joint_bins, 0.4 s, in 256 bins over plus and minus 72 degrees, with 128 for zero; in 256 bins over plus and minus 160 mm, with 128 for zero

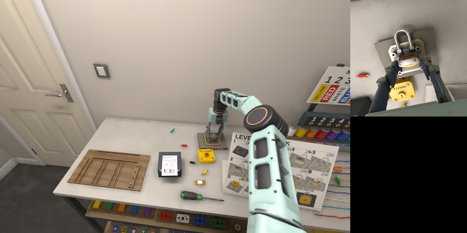R joints 15 77 42 46 -44 68 8, 709 0 75, 0 1 -100, 14 -99 0, 54. Torso joints 447. Base. Camera 5 146 774, 77 10 -63, 13 -99 0

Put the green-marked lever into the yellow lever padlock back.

127 131 127 126 128 127 127 90 128 128 128 128
